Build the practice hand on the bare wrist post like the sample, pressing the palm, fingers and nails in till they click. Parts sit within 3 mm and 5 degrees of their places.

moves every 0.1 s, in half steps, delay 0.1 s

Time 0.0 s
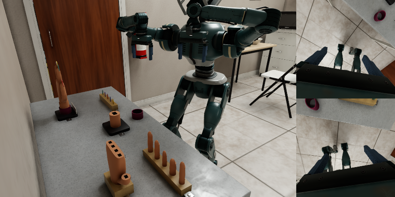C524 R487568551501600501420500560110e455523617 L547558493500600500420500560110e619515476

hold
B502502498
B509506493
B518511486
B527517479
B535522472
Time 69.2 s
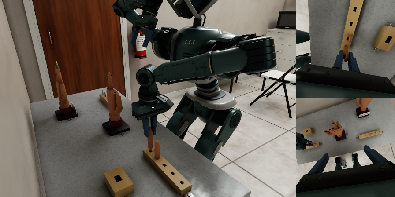C524 R485539491463591480452500587110e461497562 L496601406500600500415500448017e563528379

L465418537
L459418543
L457418547e453456531
L457420547e454454535
L457422547e455458537
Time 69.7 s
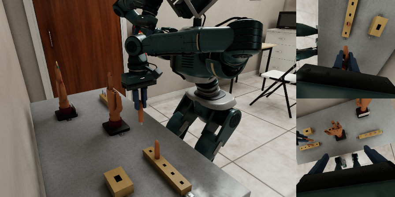C524 R485539491463591480452500587110e461497562 L487578415501600500415500448017e555518385

L453426552e451464542
L451434556500502500500e447468547
L447450565e441472553
L445468576
L444484582
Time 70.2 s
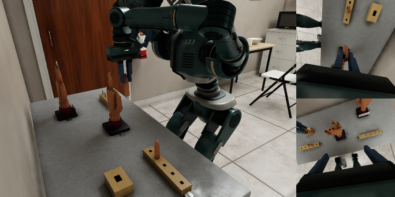C524 R485539491463591480452500587110e461497562 L474560431501600500414501448017e540508397

L444496582
L448504574
L456506564
L471512543
L485518524
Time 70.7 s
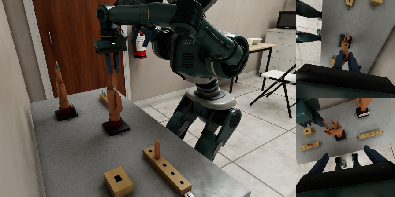C524 R484539491463591480452500587110e461497562 L460558452501600500414501448017e524507414

L494514509
hold
hold
hold
L500502500
L500506500
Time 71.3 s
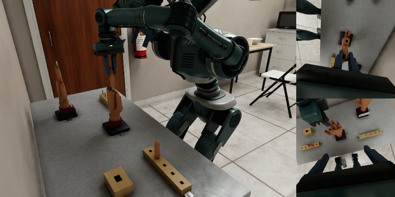C524 R485539491463591480451500587110e461497562 L458561455501600500414501448017e521509416

L500510500
L500512500
L500516500
L500520500
L500522500e501502497
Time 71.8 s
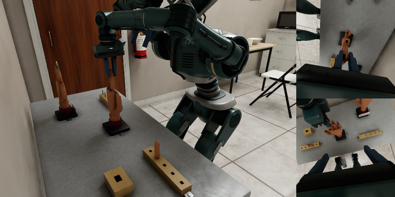C524 R485539491463591480452500587110e461497562 L458564455501600500414501448017e521510415

L500522500
L500522500
L500530500
L499532498
L499530498
L499520498
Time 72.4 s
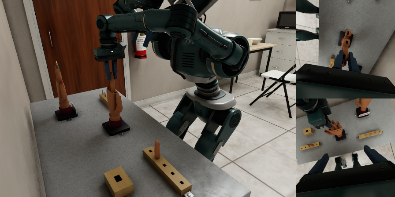C524 R485539491463591480451500587110e461497562 L458566455500600500414500448017e521510415

L499508498
L499506498
hold
hold
hold
L499500498
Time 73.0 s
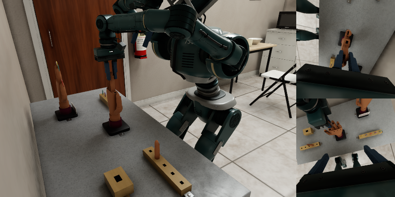C524 R485539491463591480452500587110e461497562 L458566455500600500414500448017e521510415

L499496498
hold
hold
L499496498500500500519
hold
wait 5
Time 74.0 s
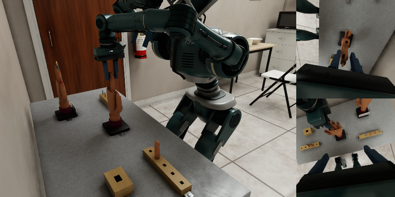C524 R485539491463591480451500587110e461497562 L457566455500600500414500448034e521510415

hold
L506498494
L512496482
L525494462500500500504
L542494439
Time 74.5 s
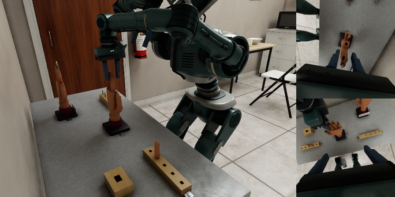C524 R484539491463591480451500587110e461497562 L459565452500600500414500448036e522510414

L553504427
L560520423e564504437
L561536425e566510440
L559544426
L557548427
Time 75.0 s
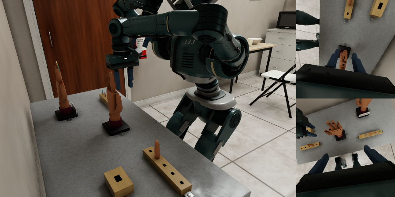C524 R485539491463591480451500587110e461497562 L474570432500600500414500448040e538511397

L559550426
L557550427500498500500
L559550426e570530461
L557550427e570528469
L557548427
